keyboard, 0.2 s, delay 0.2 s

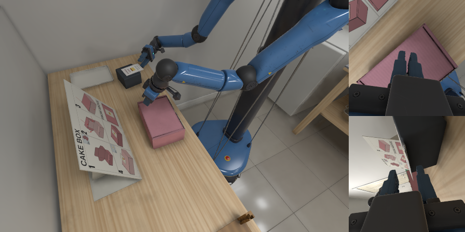R -179 660 960, -41 15 -90, 14 99 10, 35. L -95 572 546, -38 91 20, 46 0 89, 8. Base. Camera 745, 3 77 63, 100 -4 0

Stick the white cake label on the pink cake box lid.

R> a2 s3
